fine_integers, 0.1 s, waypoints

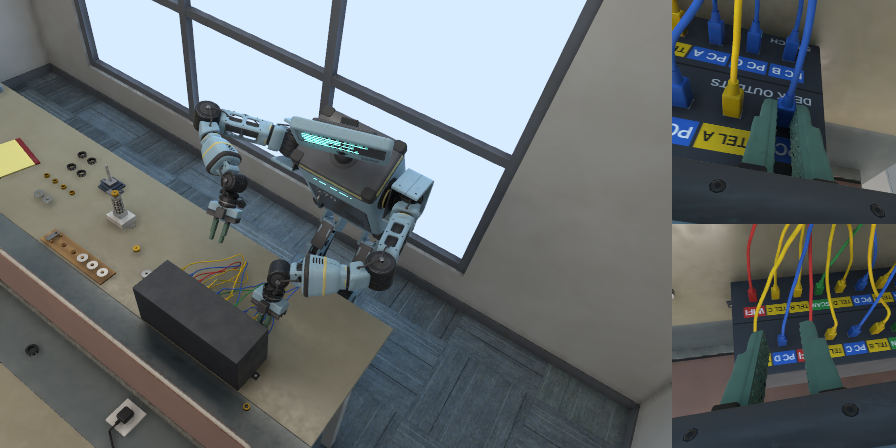R 506 -246 198, 63 13 -77, -21 98 0, 27. L 658 86 146, 36 0 -93, 1 100 0, 13. Base. Camera 1345 619 1568, -62 -30 -72, -55 83 12
50610,-24624,19762,-2604,24358,931,2675,65757,8567,14643,78,27688,-3,1276,0,0,0

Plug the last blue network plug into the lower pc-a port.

50910,-24577,19496,-2597,24414,931,2675,65757,8567,14443,72,27603,-30,2675,17,-38,-2
